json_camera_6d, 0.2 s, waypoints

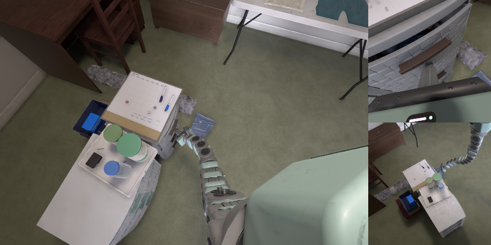R -59 55 1122, -54 -27 80, 71 -66 25, 0. Base. Camera 1173, 0 -36 -93
{"arm": {"position": [-0.059, 0.055, 1.122], "rotation": [-0.459, -0.701, -0.546, 0.707, -0.661, 0.253], "gripper": 0.000}, "base": [0.000, 0.000, 0.000]}

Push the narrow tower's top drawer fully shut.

{"arm": {"position": [-0.065, 0.053, 1.122], "rotation": [-0.454, -0.702, -0.549, 0.707, -0.659, 0.257], "gripper": 0.000}, "base": [0.000, 0.000, 0.000]}
